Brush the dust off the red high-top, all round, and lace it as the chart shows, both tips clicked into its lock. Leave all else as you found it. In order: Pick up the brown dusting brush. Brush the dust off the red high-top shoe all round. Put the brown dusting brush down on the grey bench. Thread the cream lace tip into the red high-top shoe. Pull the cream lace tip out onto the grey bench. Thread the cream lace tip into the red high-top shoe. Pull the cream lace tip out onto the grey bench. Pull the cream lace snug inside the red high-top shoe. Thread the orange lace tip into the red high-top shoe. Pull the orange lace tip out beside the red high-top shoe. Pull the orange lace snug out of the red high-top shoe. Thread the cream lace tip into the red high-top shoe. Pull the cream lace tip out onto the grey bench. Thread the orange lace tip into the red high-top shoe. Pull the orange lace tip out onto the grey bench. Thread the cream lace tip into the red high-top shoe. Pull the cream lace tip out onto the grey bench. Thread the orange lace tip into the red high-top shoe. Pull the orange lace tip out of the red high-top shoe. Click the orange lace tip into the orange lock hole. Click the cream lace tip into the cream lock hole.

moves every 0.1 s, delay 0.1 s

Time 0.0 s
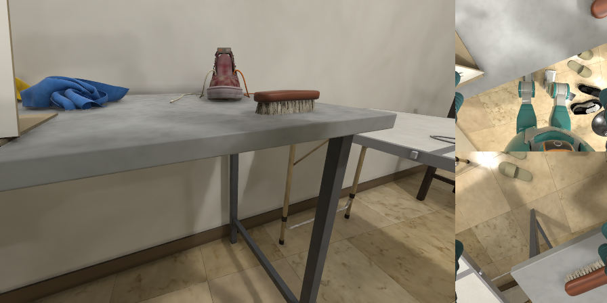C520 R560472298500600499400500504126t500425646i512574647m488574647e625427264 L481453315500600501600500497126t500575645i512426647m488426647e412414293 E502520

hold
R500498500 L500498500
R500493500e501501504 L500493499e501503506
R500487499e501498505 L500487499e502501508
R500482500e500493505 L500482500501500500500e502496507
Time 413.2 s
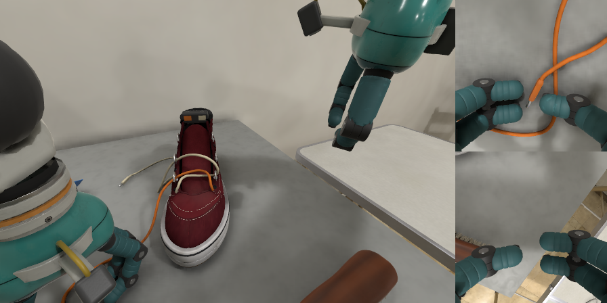C530 R536525307497598519545484588014t500484629i512515630m488515631e612467286 L465562279500600500441500419013t500516629i512485631m488485631e416447271 E488530

hold
hold
Lt500495500i500505500m500505500
hold
Lt500495500i500505500m500505500
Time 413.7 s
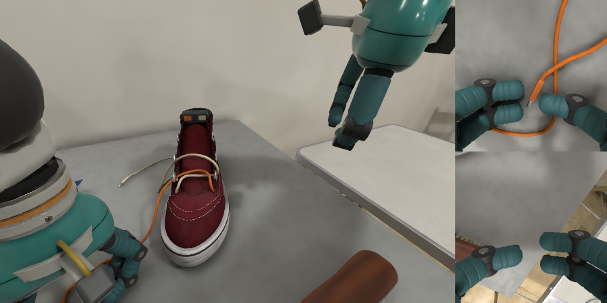C530 R536525307497598519545484588014t500484629i512515630m488515631e612467286 L465562279500600501441500419009t500514630i512487631m488487631e416447271 E488530

Lt500496500i500505500m500505500
Lt500497500i500505500m500505500
Lt500497500i500505500m500505500
Lt500500499i500501499m500501499
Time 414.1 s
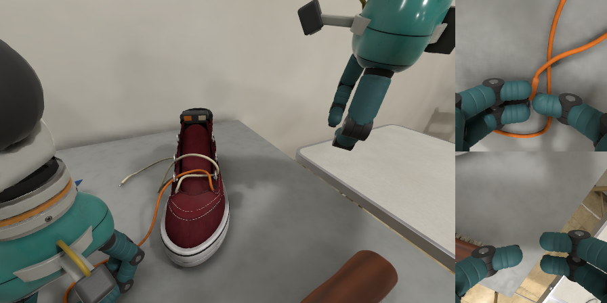C530 R536525307497598519545484588014t500484629i512515630m488515631e612467286 L465562279500600501441500419000t500510630i512493631m488492631e416447271 E488530

L500501500t500497498i500502498m500503498
Lt500495497i500504497m500505497
hold
hold
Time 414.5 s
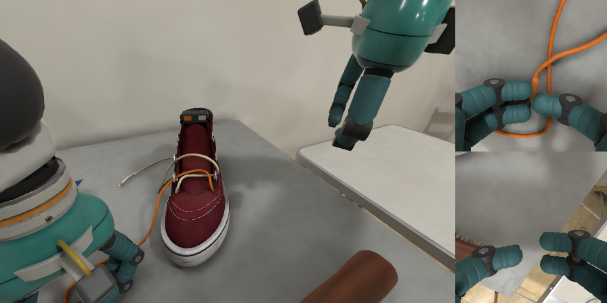C530 R536525307497598519545484588014t500484629i512515630m488515631e612467286 L465562279500600501441500419000t500510629i512493631m488493631e416447271 E488530

hold
hold
hold
L500498500500501500500
L500496500500505500500
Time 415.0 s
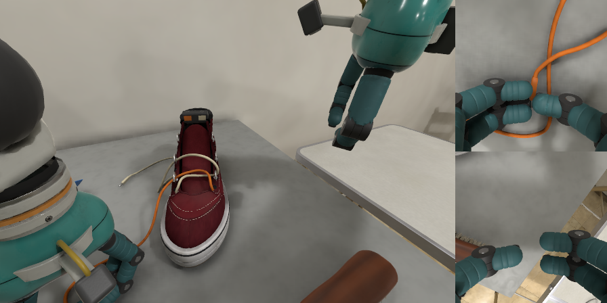C530 R536525307497598519545484588014t500484629i512515630m488515631e612467286 L465562279500600501441500419000t500510629i512493631m488494631e416447271 E488530

L502495501500516500500
L504495502500528500500
L505497502500540500500
L505499502499547500500e512494503
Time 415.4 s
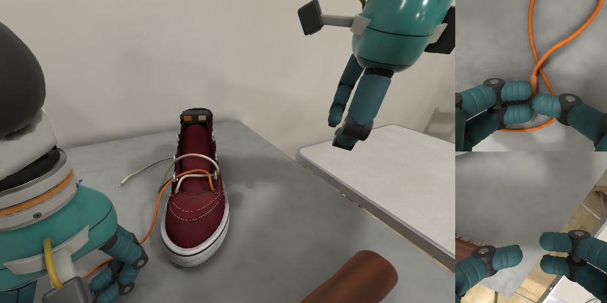C530 R536525307497598519545484588014t500484629i512515630m488515631e612467286 L466560280500600501420500440000t500510630i512493631m488494631e417445271 E488530

L506500502499550500500e513494504
L506500502500550500500e511496503
L506501501500550500500e509498503
L506500502500551499500e509497502
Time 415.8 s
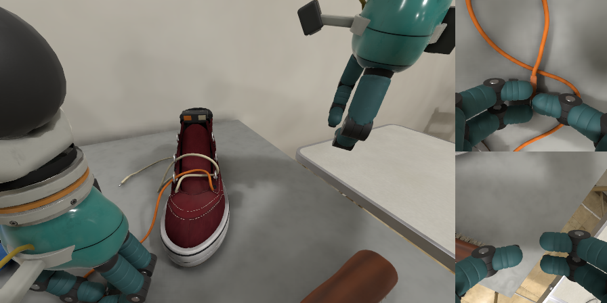C530 R536525307497598519545484588014t500484629i512515630m488515631e612467286 L468560280499600500400499509000t500510630i512493631m488494631e422444272 E488530

L506501501499550499500e509499502
L506501502499548500500e508499502
L507502502500539500500e508502503
L507504502500527500500e508504503
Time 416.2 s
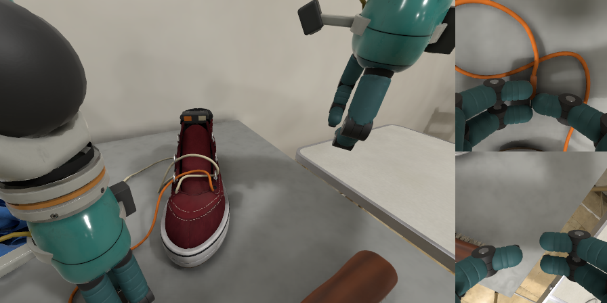C530 R536525307497598519545484588014t500484629i512515630m488515631e612467286 L471560281500600500431500572000t500510630i512493631m488494631e426443273 E488530

L506504502500515500500e506504503
L505503501e505503502
hold
hold
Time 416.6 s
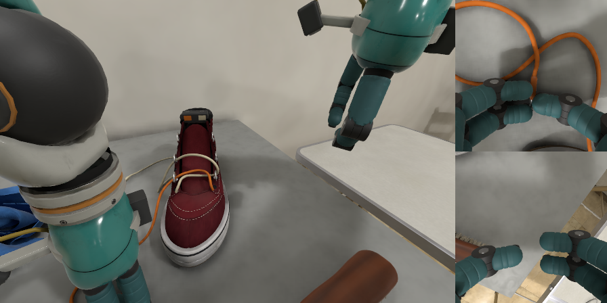C530 R536525307497598519545484588014t500484629i512515630m488515631e612467286 L473561282499600500446500584000t500510629i512493630m488494631e428444274 E488530

L500501500
hold
Lt500496498i500503499m500503498
Lt500499499i500501499m500501499
Lt500501500i500499500m500499500
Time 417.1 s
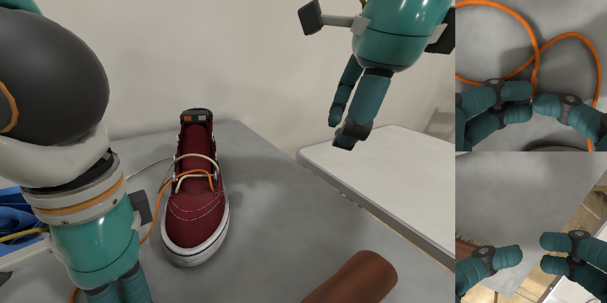C530 R536525307497598519545484588014t500484629i512515630m488515631e612467286 L474562282499600500445500584000t500510629i512493630m488494631e429444274 E488530

Lt500502500i500498500m500498500
Lt500504500i500496500m500496500
Lt500505500i500495500m500495500
Lt500504500i500494500m500492500
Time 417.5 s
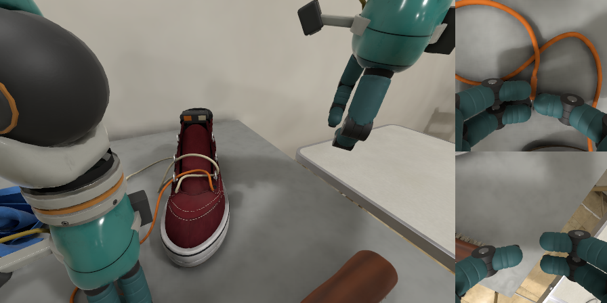C530 R536525307497598519545484588014t500484629i512515630m488515631e612467286 L474562282499600500445500584003t500512629i512491630m488492631e429444274 E488530

Lt500503500m500494500
hold
hold
hold
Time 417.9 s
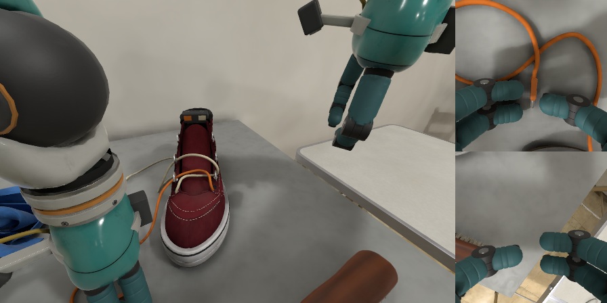C530 R536525307497598519545484588014t500484629i512515630m488515631e612467286 L473562282499600500445500584013t500516629i512486630m488485631e429444274 E488530

hold
hold
hold
hold
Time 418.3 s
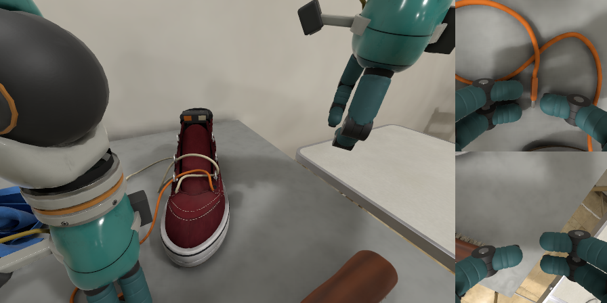C530 R536525307497598519545484588014t500484629i512515630m488515631e612467286 L473562282499600500445500584014t500516629i512485630m488485631e429444274 E488530

hold
hold
hold
hold
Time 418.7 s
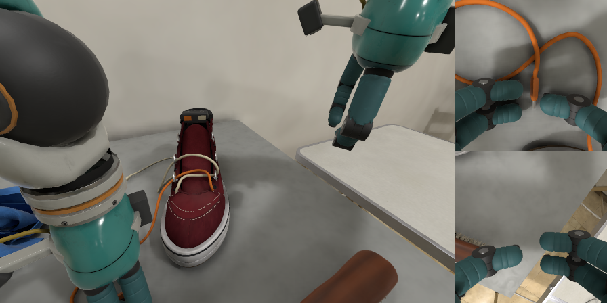C530 R536525307497598519545484588014t500484629i512515630m488515631e612467286 L473562282499600500445500584014t500516629i512485630m488485631e429444274 E488530

hold
hold
hold
hold
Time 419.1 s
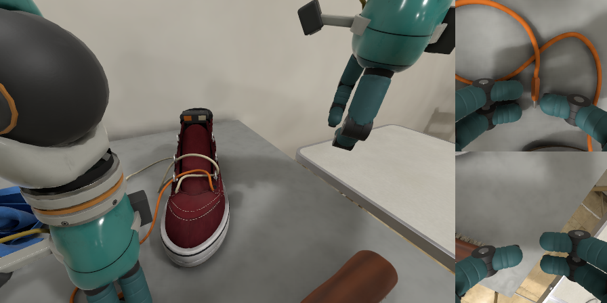C530 R536525307497598519545484588014t500484629i512515630m488515631e612467286 L473562282499600500445500584014t500516629i512485630m488485631e429444274 E488530

hold
hold
L500496500
L500491500500499500500
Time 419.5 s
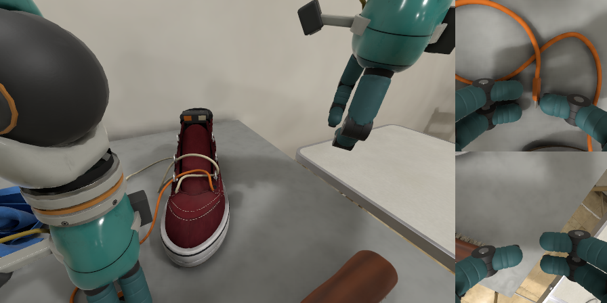C530 R536525307497598519545484588014t500484629i512515630m488515631e612467286 L473562282499600500445500584014t500516629i512485630m488485631e429444274 E488530

L500489500500491500500
L499489499500479500500
L498493499500465500500e497494497
L498497499500454500500e499496499
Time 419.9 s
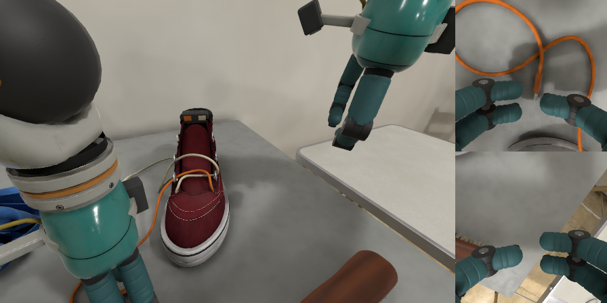C530 R536525307497598519545484588014t500484629i512515630m488515631e612467286 L473558281500600500433500575014t500516629i512485630m488485631e427441273 E488530

L497500499500448500500
L497501498500446501500
L497500499500447501500e498500499
L498501498500447500500
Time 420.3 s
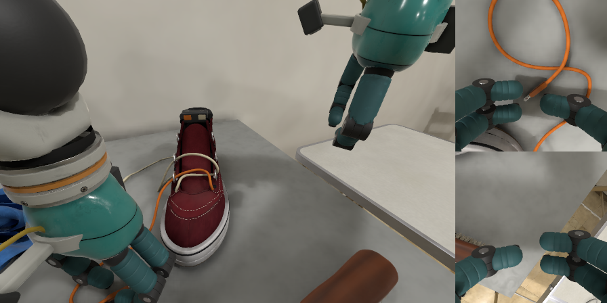C530 R536524307497598519545484588014t500484629i512515630m488515631e612467286 L472557281500600500401500511014t500516629i512485630m488485631e426441273 E488530

L498501499500446500500
L497501498500447501500e497501499
L497500499500447501500
L498500498501446501500
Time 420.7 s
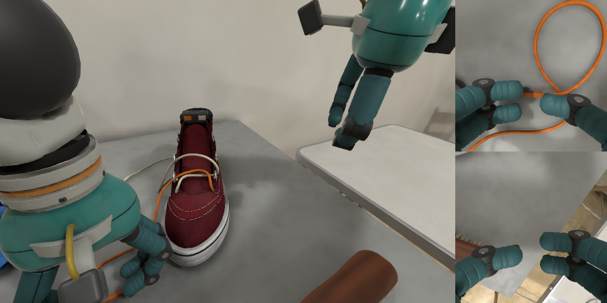C530 R536525307497598519545484588014t500484629i512515630m488515631e612467286 L471557281500600500416500445014t500516629i512485630m488485631e424441272 E488530

L497501498501446500500e495502499
L497501498500447500500
L497500499500446500500
L497500499500446501500e495503499
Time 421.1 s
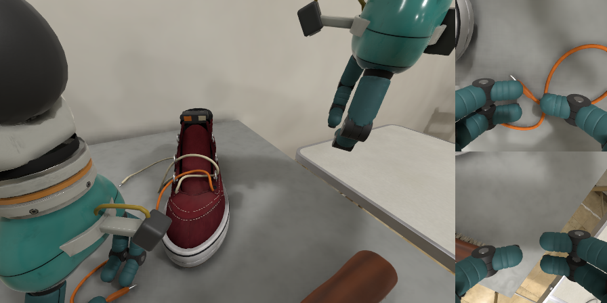C530 R536525307497598519545484588014t500484629i512515630m488515631e612467286 L470557280500600500480500402014t500516629i512485630m488485631e422442272 E488530

L497500499500447501500
L498501499500450500500e495503499
L498501499500459500500
L498500499500471500500
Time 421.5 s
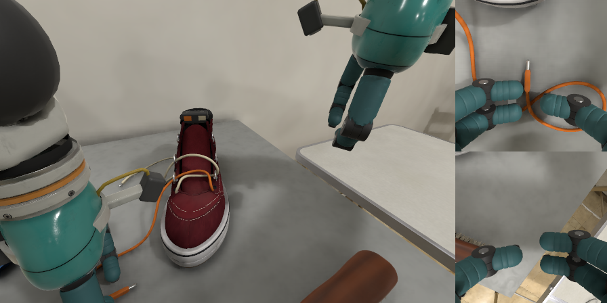C530 R536525307497598519545484588014t500484629i512515630m488515631e612467286 L469558279500600500563500422014t500516629i512485630m488485631e419444271 E488530

L499500499500484500500
hold
hold
hold
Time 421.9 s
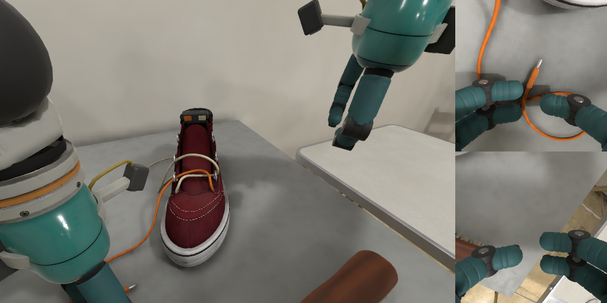C530 R536525307497598519545484588014t500484629i512515630m488515631e612467286 L468558279500600500582499442014t500516629i512485630m488485631e418445271 E488530

L500503500500498500500
L500505501500496501500
L500507501500496501500
L500507501501497500500
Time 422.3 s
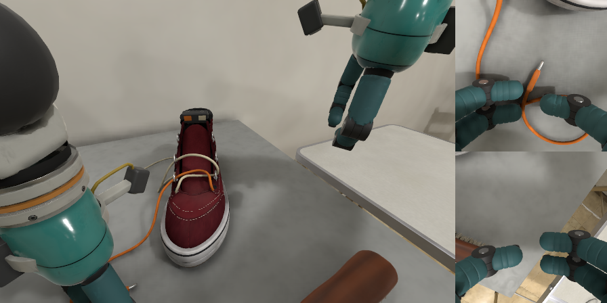C530 R536525307497598519545484588014t500484629i512515630m488515631e612467286 L468559279500600500584500445014t500516629i512485630m488485631e418446271 E488530

L500504500501498500500
L500501500500499500500
hold
hold
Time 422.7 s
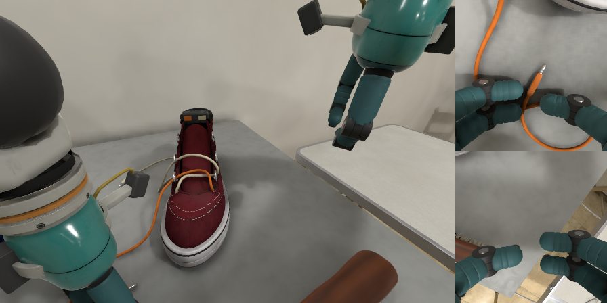C530 R536525307497598519545484588014t500484629i512515630m488515631e612467286 L468561279500600500585500447014t500516629i512485630m488485631e419447272 E488530

hold
L500502500
L500505500
L500506500
L500506500
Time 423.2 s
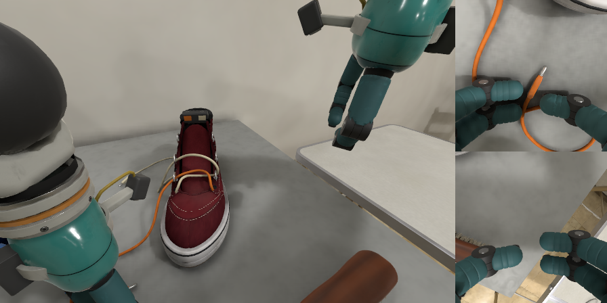C530 R536525307497598519545484588014t500484629i512515630m488515631e612467286 L468562279500600500585500447014t500516629i512485630m488485631e419448272 E488530

L500500500
hold
Li500500501
hold
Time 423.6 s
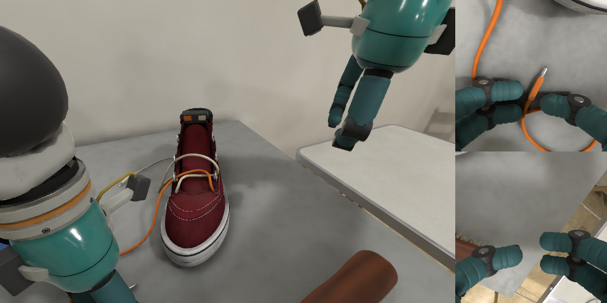C530 R536525307497598519545484588014t500484629i512515630m488515631e612467286 L468562279500600500585500447014t500516629i512485630m488485631e419448272 E488530

hold
hold
Lt500496500i500503500m500504500
L500500499t500495500i500505500m500505500
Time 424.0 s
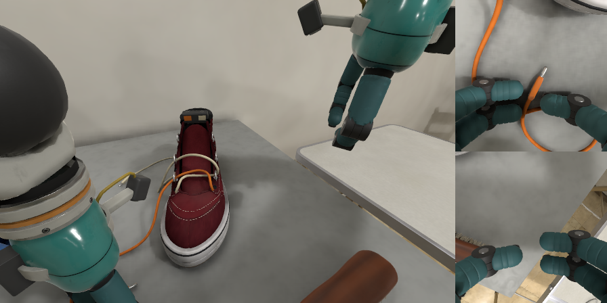C530 R536525307497598519545484588014t500484629i512515630m488515631e612467286 L468562279500600500585500447014t500516629i512485631m488485631e419448272 E488530

Lt500495500i500505500m500505500
Lt500496500i500505500m500505500
Lt500497500i500505500m500505500
Lt500497500i500505500m500505500
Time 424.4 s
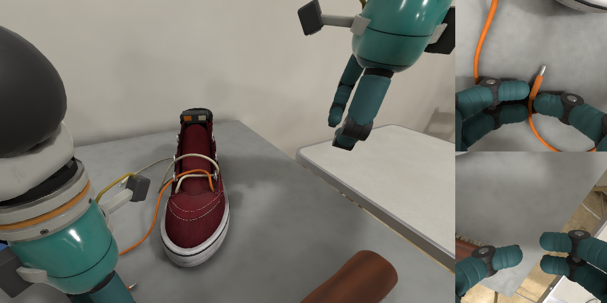C530 R536525307497598519545484588014t500484629i512515630m488515631e612467286 L468562279500600500585500447002t500511629i512491631m488491631e419448272 E488530

Lt500496500i500505500m500505500
L500501500t500501500i500500499m500505500
Li500499500m500506500
Lt500498499i500502499m500501499
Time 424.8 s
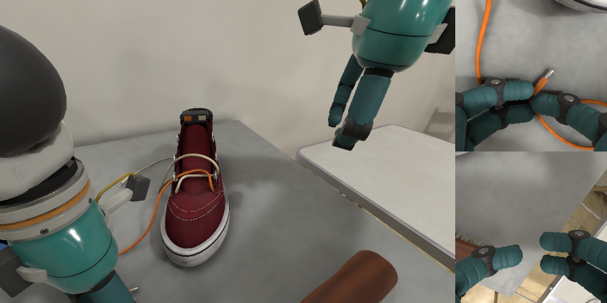C530 R536525307497598519545484588014t500484629i512515630m488515631e612467286 L468562279500600500585500447000t500509630i512493631m488496631e419448272 E488530

Lt500495498i500504499m500501498
hold
hold
hold
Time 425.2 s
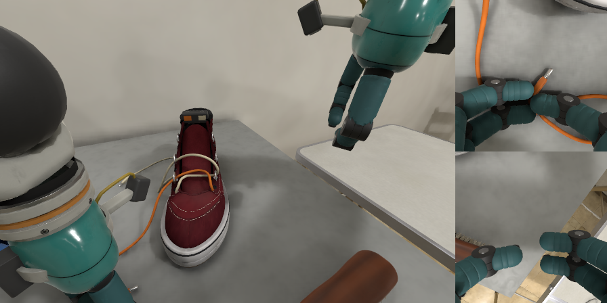C530 R536525307497598519545484588014t500484629i512515630m488515631e612467286 L468562279500600500585500447000t500508629i512494631m488497630e419448272 E488530

L500496500
L500491500
L500482504
L500475509
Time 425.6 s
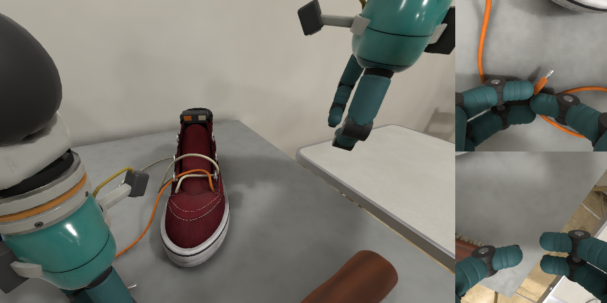C530 R536525307497598519545484588014t500484629i512515630m488515631e612467286 L468559279500600500585500447000t500508630i512494631m488497630e418447271 E488530

L500467519
L501461529
L501457534
L503458535499500501500e503481494
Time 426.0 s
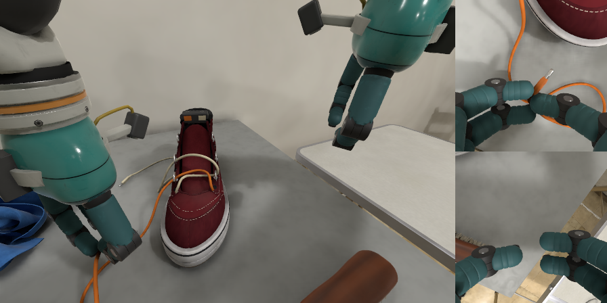C530 R536525307497598519545484588014t500484629i512515630m488515631e612467286 L468544289500600500585500447000t500508630i512494631m488497630e416439268 E488530

L511465535498503506500
L520473534497505512500
L528486529496506514500
L532496525497506513500
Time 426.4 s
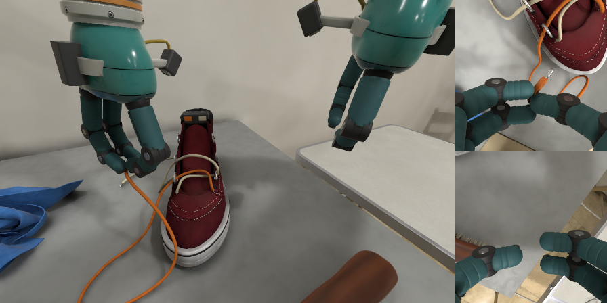C530 R536525307497598519545484588014t500484629i512515630m488515631e612467286 L474530303489599497582508443000t500508630i512494631m488497630e424434269 E488530

L531504522497505511500t500496497i500504498m500502499
L527507520498504508500
L521507516499502505500
L514505511499501504500t500497498
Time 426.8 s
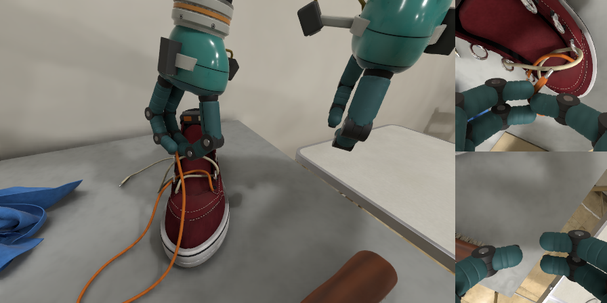C530 R536525307497598519545484588014t500484629i512515630m488515631e612467286 L486532312474596494576516437000t500508630i512494631m488497630e446441276 E488530

L507503506500501502500t500498499i500503499m500500501
hold
L500500500
Lm500501499
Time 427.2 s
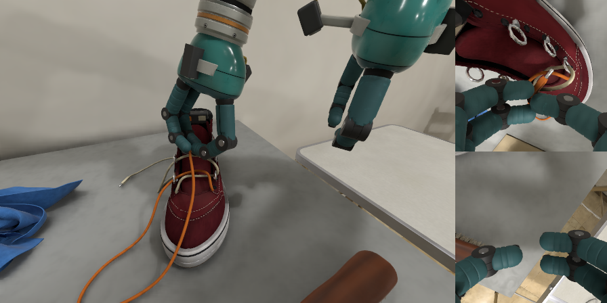C530 R536525307497598519545484588014t500484629i512515630m488515631e612467286 L489533314472596493575518437000t500508630i512494631m488497631e452445276 E488530

L499499500
L495496499501502496500
L489492498501504490500e470485497
L480487496502507483500t500497498e448480492
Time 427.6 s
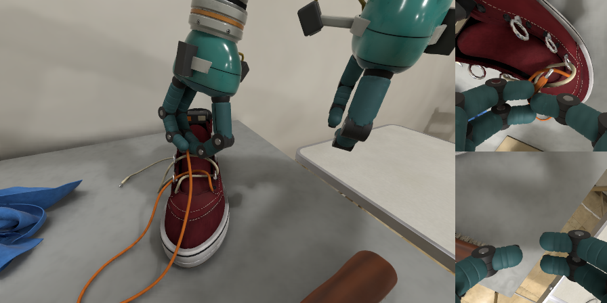C530 R536525307497598519545484588014t500484629i512515630m488515631e612467286 L488532314474596494575517436000t500508630i512494631m488497630e450444276 E488530

L474482494503509479500i500504498
L470478492503509480500m500501499
L466477491503508484500t500496498
L462473490503506490500t500496497i500505497m500502499
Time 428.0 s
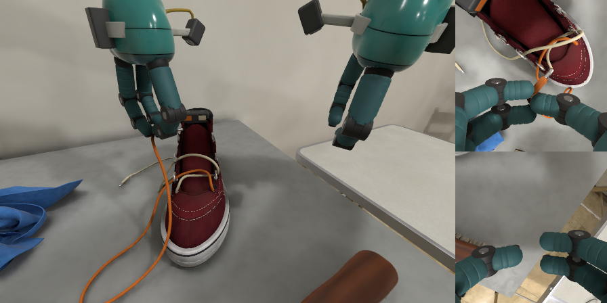C530 R536525307497598519545484588014t500484629i512515630m488515631e612467286 L477524311502600501568499426000t500508630i512494631m488498630e425436271 E488530

L459470489503505496500
L456469489503504500500e463481467
L456469489503503501500t500495497e467482465
L455468488503502501500e468486463
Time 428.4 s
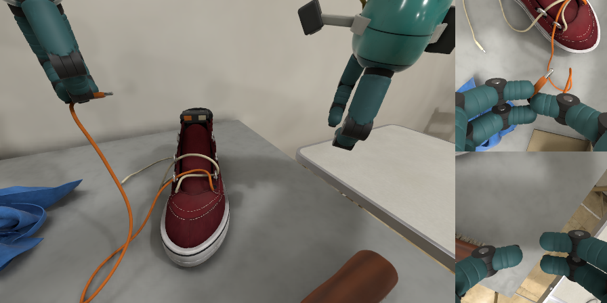C530 R536525307497598519545484588014t500484629i512515630m488515631e612467286 L459511307508599506562500422000t500508630i512494631m488498630e404430257 E488530

L455468488503502501500e469491462
L455469489503503501500e472493462
L455469489502503501500e475495462
L456469489502503501500e477497461
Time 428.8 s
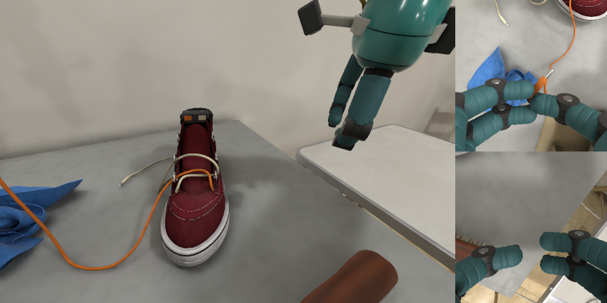C530 R536525307497598519545484588014t500484629i512515630m488515631e612467286 L439497302508599511559504419000t500508630i512494631m488498630e390425241 E488530

L457468489503503501500e480499462
L456469489503503501500e482501463
L456470489503503501500e485502466
L460473490502502501500
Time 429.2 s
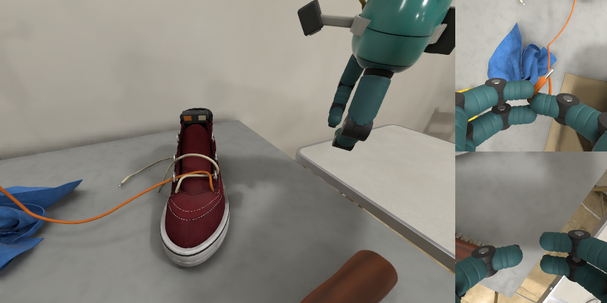C530 R536525307497598519545484588014t500484629i512515630m488515631e612467286 L420484297507599515555509417000t500508630i512494631m488498630e381425225 E488530

L468481490501502501500
L489502494499501502500
L509523498497499502500
L524538501495498502500
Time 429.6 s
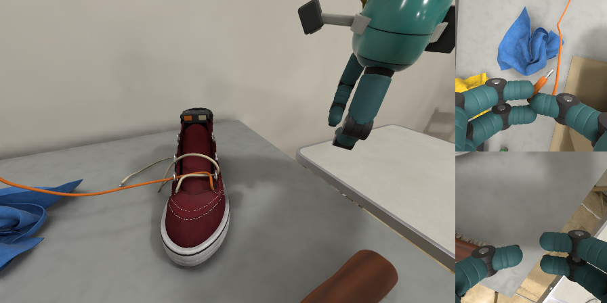C530 R536525307497598519545484588014t500484629i512515630m488515631e612467286 L411480293506599516553510416000t500508630i512494631m488498630e377426216 E488530

L530544501494497502500
L532545501494497502500e513500533
L532545501494497502500
L532544501494497502500
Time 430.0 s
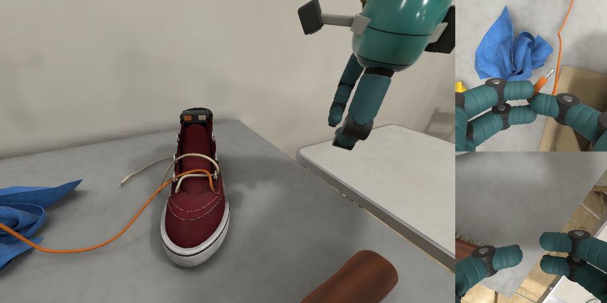C530 R536525307497598519545484588014t500484629i512515630m488515631e612467286 L422496294503600508556505417000t500508630i512494631m488498630e381427227 E488530

L533543503495497502500
L535534507497497503500
L536526510498497503500e528504538
L538521512499497503500e531503536
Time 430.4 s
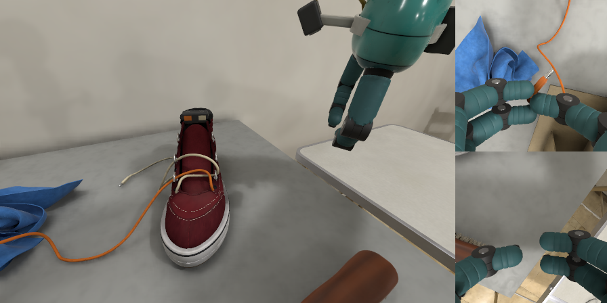C530 R536525307497598519545484588014t500484629i512515630m488515631e612467286 L438515296498600500560501420000t500508630i512494631m488498630e389430243 E488530

L538519514500497503500e533505534
L538518514500497503500e535507533
L538517514500497503500e536508530
L537516514500496504500e538509528
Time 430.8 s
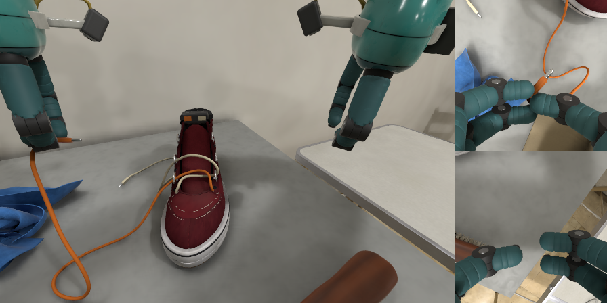C530 R536525307497598519545484588014t500484629i512515630m488515631e612467286 L455524301494600499564503423000t500508630i512494631m488498630e404432258 E488530

L536512514501496505500e540508524
L534510512500495506500e541508521
L532507511499494506500e542508518
L531505511499494507500
